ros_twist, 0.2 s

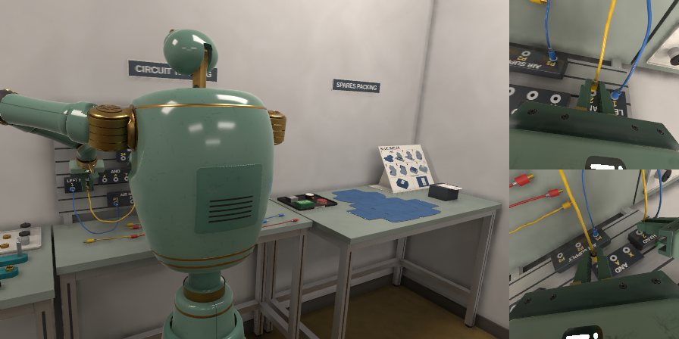R 485 101 190, 52 33 -78, -1 92 39, 12. L 532 259 161, 50 -2 -87, 5 100 1, 12. Base. Camera -887 381 523, 84 -51 -20, -51 -86 5

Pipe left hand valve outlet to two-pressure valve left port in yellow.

right_twist: {linear: {x: 0.000, y: 0.000, z: 0.000}, angular: {x: 0.00, y: 0.00, z: 0.00}}
right_gripper: {position: 0.000}
left_twist: {linear: {x: 0.036, y: 0.000, z: -0.005}, angular: {x: 0.00, y: 0.00, z: 0.00}}
left_gripper: {position: 0.000}
cmd_vel: {linear: {x: 0.000, y: 0.000}, angular: {z: 0.00}}
